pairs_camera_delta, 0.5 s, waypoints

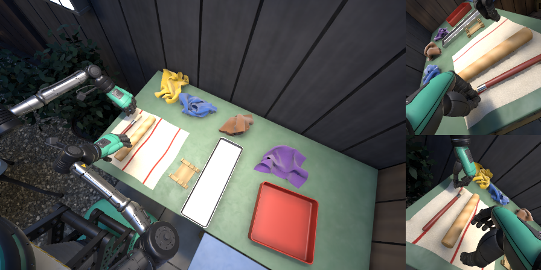R -339 61 716, -5 44 90, 45 -79 41, 62, tips 15 8 125, 21 85 126, 4 86 125, -12 86 122, -28 88 110. L -357 -104 872, -6 44 90, -89 -43 15, 0, tips 13 -47 123, 22 -51 126, 4 -51 126, -12 -51 122, -27 -53 109. Base. Camera 1560, 5 -43 -90

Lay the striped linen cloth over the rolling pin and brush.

R: position x=-21 y=-8 z=+5 rotation rx=+0.0 ry=+0.3 rz=+0.5 grip=+1 thumb thumb_x=+0 thumb_y=-1 thumb_z=+0 index index_x=+0 index_y=+0 index_z=+0 ring ring_x=+0 ring_y=+0 ring_z=+0 little little_x=+0 little_y=-1 little_z=+0 | L: position x=+0 y=-12 z=-11 rotation rx=+1.3 ry=-6.8 rz=-14.2 grip=+60 thumb thumb_x=+2 thumb_y=+38 thumb_z=+1 index index_x=+0 index_y=-32 index_z=+0 middle middle_x=+0 middle_y=-34 middle_z=+0 ring ring_x=+0 ring_y=-34 ring_z=+0 little little_x=-1 little_y=-35 little_z=+0
